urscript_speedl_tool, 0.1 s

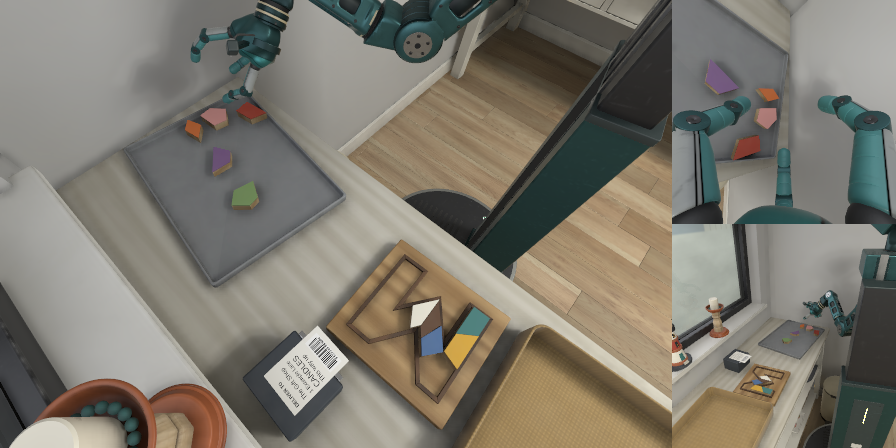R -236 493 618, -77 64 -1, -32 -37 87, 88, tips 0 -52 153, 46 27 153, -45 26 153. Base. Camera 677, 0 88 47, 100 0 0

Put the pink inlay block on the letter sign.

speedl(in_tool([-0.006, 0.017, 0.003, -0.03, -0.01, 0.01]), a=5)
rq_move(102)
set_thumb([0.000, 0.000, 0.000])
set_index([0.000, 0.000, 0.000])
set_middle([0.000, 0.000, 0.000])
set_base([0.000, 0.000, 0.00])
